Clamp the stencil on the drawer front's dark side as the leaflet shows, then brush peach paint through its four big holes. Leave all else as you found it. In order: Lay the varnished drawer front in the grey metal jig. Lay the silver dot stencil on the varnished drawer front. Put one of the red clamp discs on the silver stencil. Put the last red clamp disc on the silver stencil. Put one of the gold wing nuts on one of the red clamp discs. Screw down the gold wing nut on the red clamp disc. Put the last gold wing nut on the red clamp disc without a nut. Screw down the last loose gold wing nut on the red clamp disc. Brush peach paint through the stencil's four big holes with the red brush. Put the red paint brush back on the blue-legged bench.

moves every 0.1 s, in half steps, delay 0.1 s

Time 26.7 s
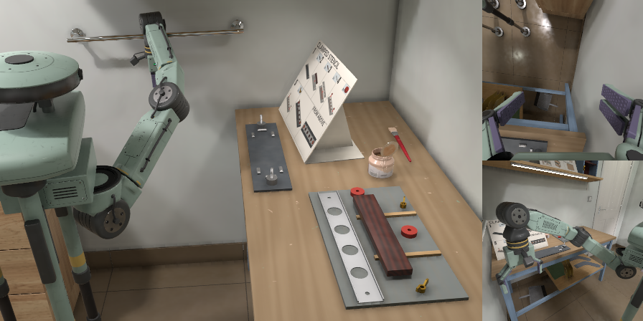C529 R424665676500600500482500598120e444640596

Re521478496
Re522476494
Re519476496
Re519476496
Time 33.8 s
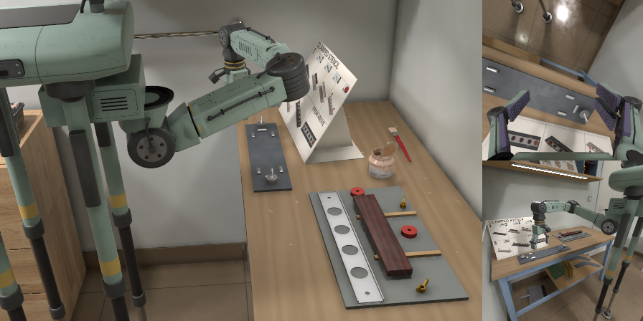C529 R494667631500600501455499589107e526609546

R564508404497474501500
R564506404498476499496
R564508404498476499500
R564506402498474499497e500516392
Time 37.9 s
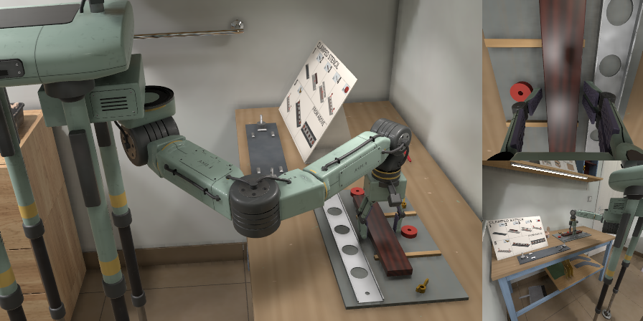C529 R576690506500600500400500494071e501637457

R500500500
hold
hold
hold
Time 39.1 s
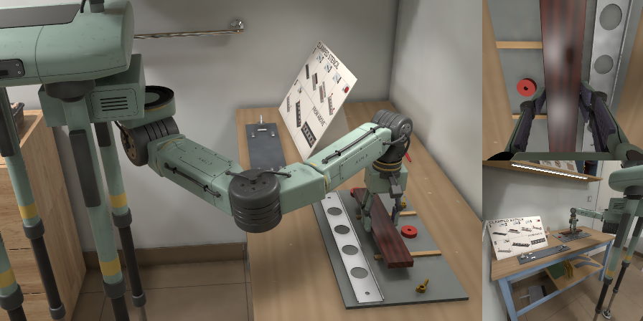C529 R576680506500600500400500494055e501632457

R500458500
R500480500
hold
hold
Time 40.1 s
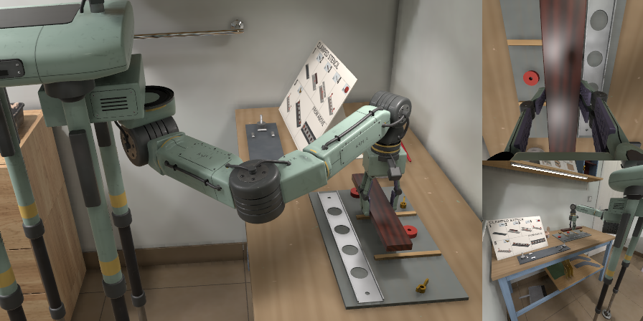C529 R573674511500600500400500494055e502629458

R447496596
R446496600e524496523
R444496599
R443496601
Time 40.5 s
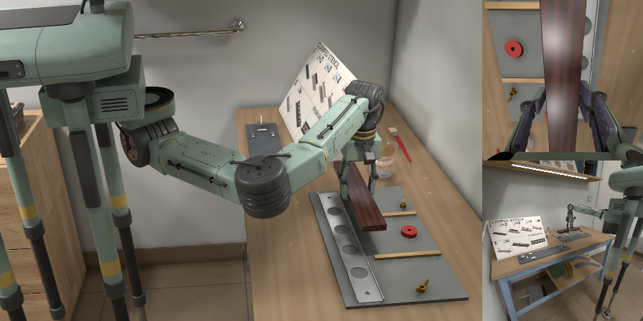C529 R562674531500600500400500494055e507628463

R444496599e535494540
R447496598e537492545
R445494602502502501500e539488552
R445496602
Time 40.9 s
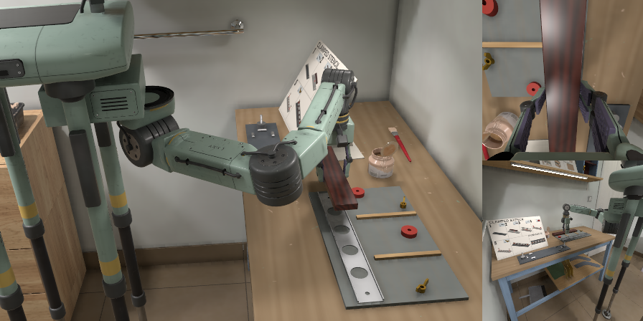C529 R551673552500600500400500495055e514626472

R444496599
R445496597
R447496598e537486575
R447496598e534482578
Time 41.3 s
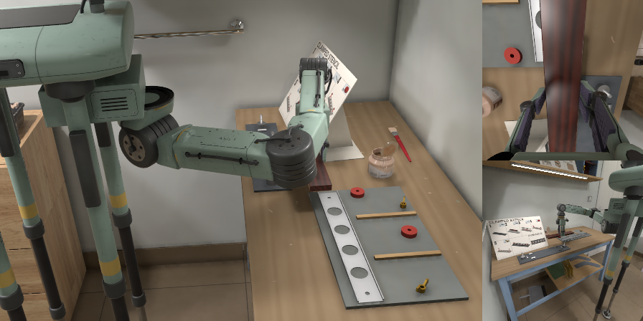C529 R539673573500600500400500496055e523625487

R443496601e533484588
R444496599e529490593
R446496600e524488595
R445496602
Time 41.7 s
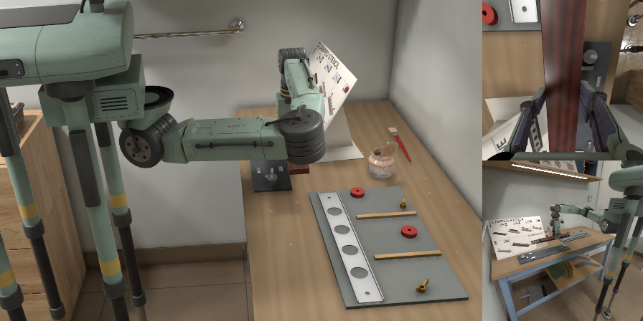C529 R527672594500600500400500496055e529622507

R447496598
R447498598
R455510580e502500584
R471528553e500506555
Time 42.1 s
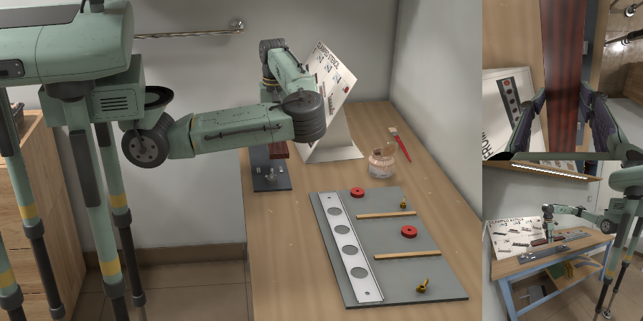C529 R516672614500600500400500495055e531621528

R486548527e501520526
R495560507e503530503
R500554500e503528499
R501542498e502520494
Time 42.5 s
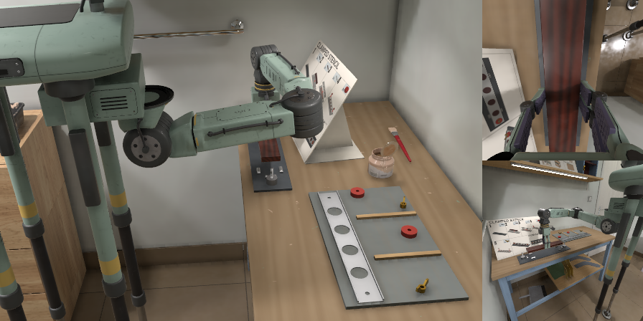C529 R513683619500600500400500495055e531626531

R501522498
R501508498
hold
hold
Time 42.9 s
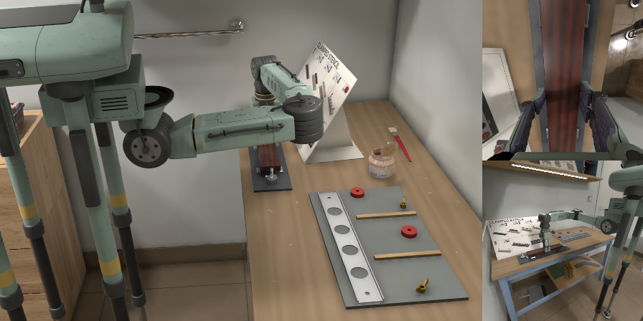C529 R513687619500600500400500495055e531627531

R500508500500502500500
R498518499
R498524499
R500520500
R500510500
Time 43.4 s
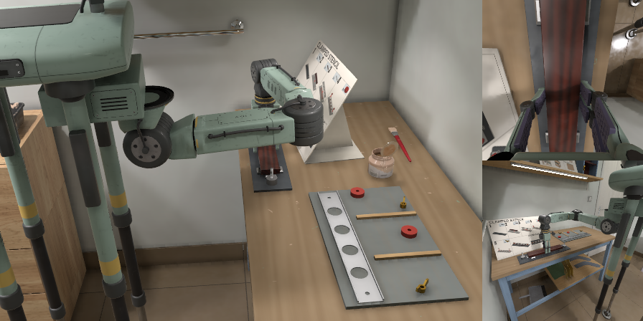C529 R513691619500600500400500496055e531630531

hold
hold
hold
R500502500500500500514
R500502500500500500511
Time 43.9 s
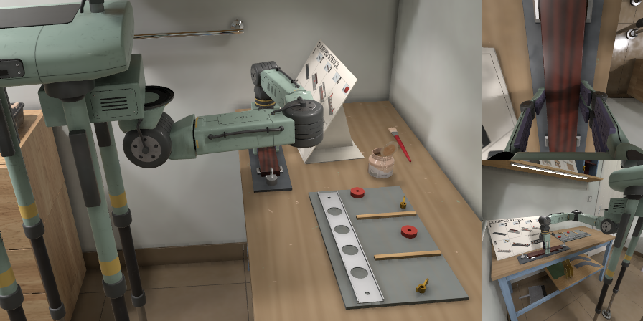C529 R513692619500600500400500496056e531630531

hold
hold
R500496500
R500482500
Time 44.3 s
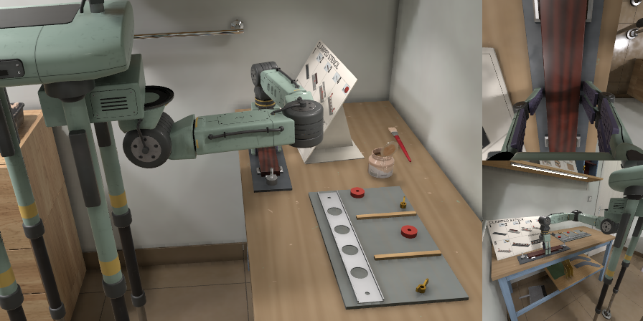C529 R513692619500600500400500496067e531630531

R501464498
R503440492
R507426481e497458484
R517440453e498466453
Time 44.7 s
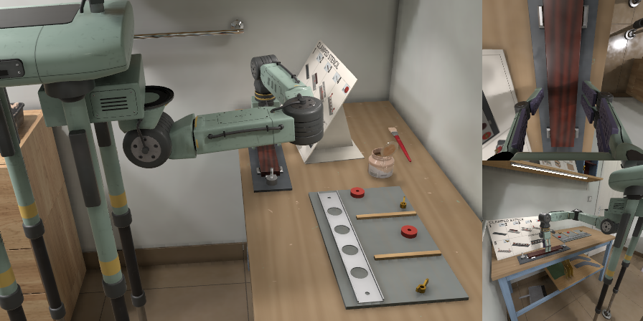C529 R513682618500600500400500496067e531624529

R527466425e497486425
R536486404e493496400
R538492399
R538492399
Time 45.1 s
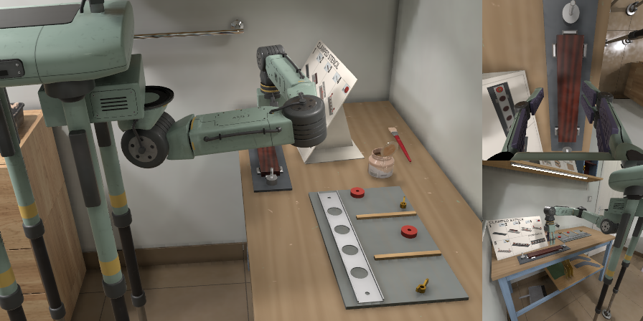C529 R519675602500600501400500496067e530623509

R536492396
R537494394497498501500e467502400
R536496396
R538498397
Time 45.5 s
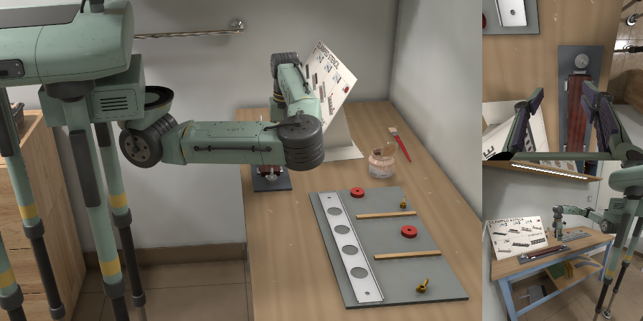C529 R527674580500600501400500495067e523624488

R539500395
R538502399e450510419
R538504399e446506424
R536506398e444508430
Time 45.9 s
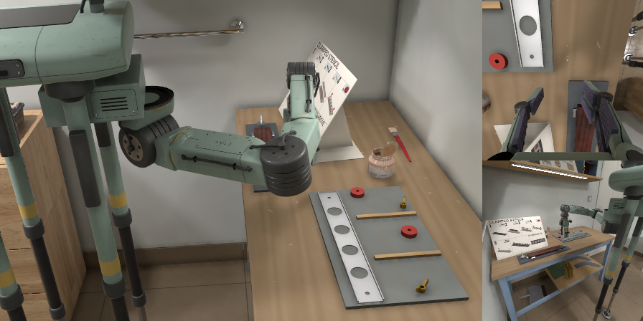C529 R535674559500600501400500495067e512627470

R536508396e441512433
R538508399498498499500e443514440
R538510397498498499503e446516449
R538512399e446514454
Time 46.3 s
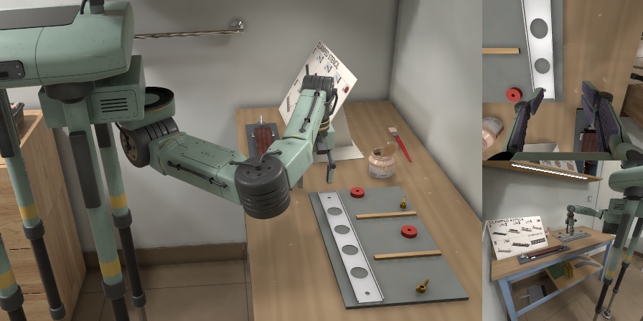C529 R543675537500600500400500494067e500630457

R538516399e449516459
R538514397e449512463
R535514400e456508470
R531524413
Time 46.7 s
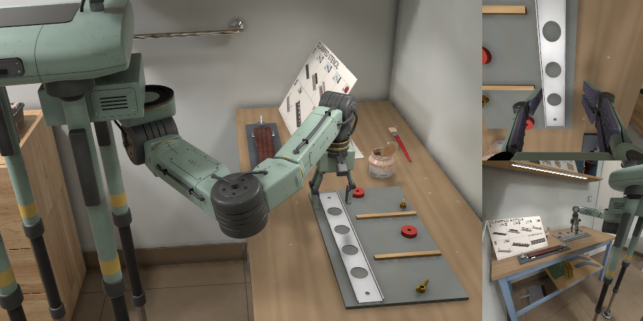C529 R551678515500600500400500494070e490633449

R525534435
R514540465
R506538489
R501524498
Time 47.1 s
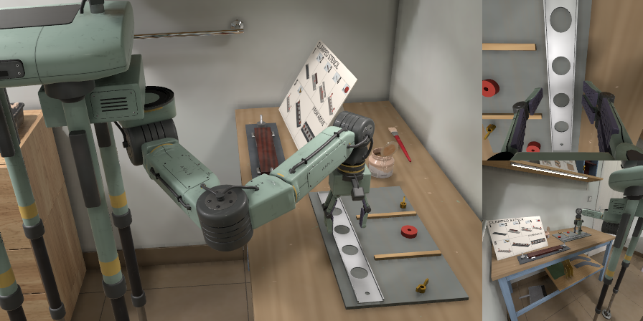C529 R555686504499600500400500494070e486638447

hold
hold
hold
hold
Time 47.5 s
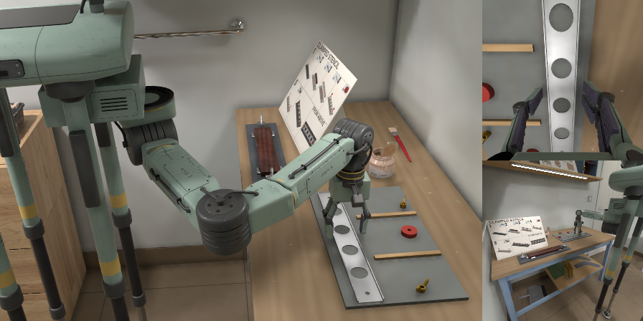C529 R555688504500600500400500494070e486638447

R501510503
R503520503e500504500
R504524501
R502520501
R500514500
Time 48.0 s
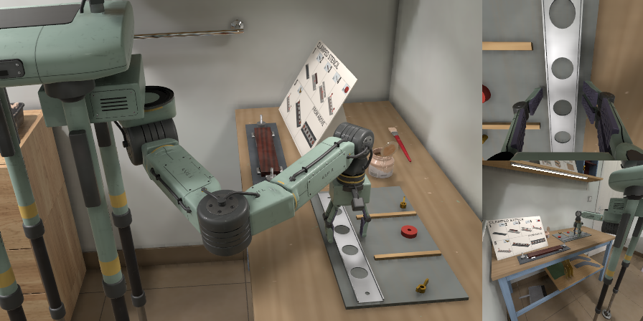C529 R556691504500600500400500494070e486640447

hold
hold
R500500500500498500475
hold
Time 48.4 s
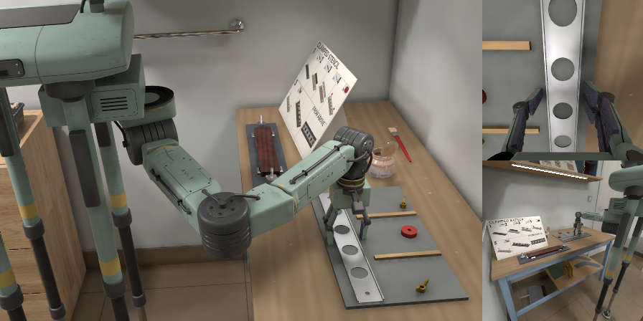C529 R556693504500600500400500494070e486640447

hold
hold
hold
hold
